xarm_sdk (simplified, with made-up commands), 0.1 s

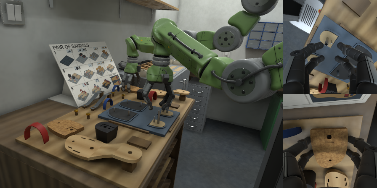R 626 -294 27, 0 0 -100, -5 -100 0, 82, tips 19 -50 147, 18 48 147, -18 48 147, -18 -49 147. L 353 41 99, 0 -1 -100, 86 51 -1, 31, tips 19 24 147, 18 -23 147, -18 -21 146, -18 21 146. Base. Camera 155 671 365, 36 -87 -33, -91 -41 7
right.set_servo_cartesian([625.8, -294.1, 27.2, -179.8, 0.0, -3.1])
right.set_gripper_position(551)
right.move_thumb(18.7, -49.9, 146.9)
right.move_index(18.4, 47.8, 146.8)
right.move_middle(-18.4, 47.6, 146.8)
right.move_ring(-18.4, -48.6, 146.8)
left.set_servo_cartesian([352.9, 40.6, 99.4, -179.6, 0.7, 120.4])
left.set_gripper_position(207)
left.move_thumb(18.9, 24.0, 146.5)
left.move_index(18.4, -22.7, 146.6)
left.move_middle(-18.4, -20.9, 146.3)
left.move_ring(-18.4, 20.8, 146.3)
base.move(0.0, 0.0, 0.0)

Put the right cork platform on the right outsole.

right.set_servo_cartesian([625.8, -293.4, 29.2, -179.8, 0.0, -3.6])
right.set_gripper_position(547)
right.move_thumb(18.8, -48.9, 147.0)
right.move_index(18.4, 47.9, 146.8)
right.move_middle(-18.4, 44.5, 146.8)
left.set_servo_cartesian([379.2, 60.1, 108.4, -179.6, 0.7, 125.8])
left.set_gripper_position(427)
left.move_thumb(18.9, 43.0, 146.5)
left.move_index(18.4, -42.2, 146.6)
left.move_middle(-18.4, -41.8, 146.3)
left.move_ring(-18.4, 41.8, 146.3)
